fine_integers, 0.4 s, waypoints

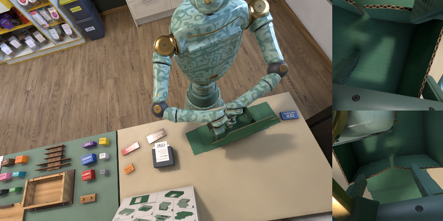R 450 -133 83, -1 0 -100, 100 3 -1, 77. L 410 -60 23, -3 -20 -98, -100 -2 4, 95. Base. Camera 687 -323 1061, -43 -3 -90, 31 93 -19
44951,-13266,8333,-21842,-22500,22,7712,41010,-5977,2348,21263,-20751,1732,9521,0,0,0

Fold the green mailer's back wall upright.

45063,-13368,7315,-21896,-22469,68,7769,40695,-3244,7071,21190,-20660,1576,9521,-10,0,-5
